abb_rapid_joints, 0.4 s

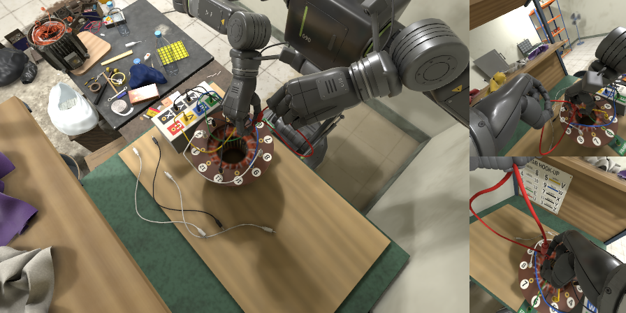R joints 105 16 -78 98 76 -76 81, 465 97 287, -12 34 -93, 98 20 -5, 1, tips 18 34 107, 20 55 109, 7 45 63, -10 43 56, -22 42 51. L joints 128 58 -83 106 103 -65 34, 460 163 436, 16 -33 -93, -87 40 -29, 0, tips 18 -40 107, 19 -52 108, 6 -45 63, -10 -43 56, -22 -41 51. Torso joints 267. Base. Camera 687 294 832, -23 -29 -93, -74 67 -2
T_ROB_R: MoveAbsJ [105.2,16.2,-77.5,98.0,75.7,-75.9,80.9], vmax, fine, tool0;
T_ROB_R: g_MoveTo 1.2;
T_ROB_R: Set_thumb [17.7,34.0,106.8];
T_ROB_R: Set_index [20.2,55.4,109.1];
T_ROB_R: Set_middle [6.5,45.0,62.9];
T_ROB_R: Set_ring [-10.1,42.7,55.6];
T_ROB_R: Set_little [-21.9,42.2,50.7];
T_ROB_L: MoveAbsJ [127.8,58.0,-83.1,106.1,102.7,-65.0,33.9], vmax, fine, tool0;
T_ROB_L: g_MoveTo 0.0;
T_ROB_L: Set_thumb [17.8,-40.2,106.9];
T_ROB_L: Set_index [19.4,-52.2,108.2];
T_ROB_L: Set_middle [6.2,-44.7,62.8];
T_ROB_L: Set_ring [-9.9,-42.8,56.0];
T_ROB_L: Set_little [-21.7,-41.4,50.8];
Set_torso [266.7];
Set_base [0.0,0.0,0.0];

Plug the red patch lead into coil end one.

T_ROB_R: MoveAbsJ [103.6,22.2,-77.7,89.8,75.4,-75.2,69.5], vmax, fine, tool0;
T_ROB_R: g_MoveTo 0.0;
T_ROB_R: Set_thumb [18.7,45.0,100.8];
T_ROB_R: Set_index [20.2,44.4,102.1];
T_ROB_R: Set_middle [6.5,44.3,63.6];
T_ROB_R: Set_ring [-10.1,42.7,55.8];
T_ROB_R: Set_little [-21.2,41.3,51.2];
T_ROB_L: MoveAbsJ [124.2,51.3,-87.0,100.9,93.4,-62.1,45.9], vmax, fine, tool0;
T_ROB_L: g_MoveTo 0.5;
T_ROB_L: Set_thumb [19.9,-58.0,94.8];
T_ROB_L: Set_index [22.5,-35.8,96.0];
T_ROB_L: Set_middle [6.2,-44.5,63.4];
T_ROB_L: Set_ring [-10.3,-42.3,56.0];
T_ROB_L: Set_little [-21.3,-41.2,50.9];
Set_base [-0.1,0.0,0.0];
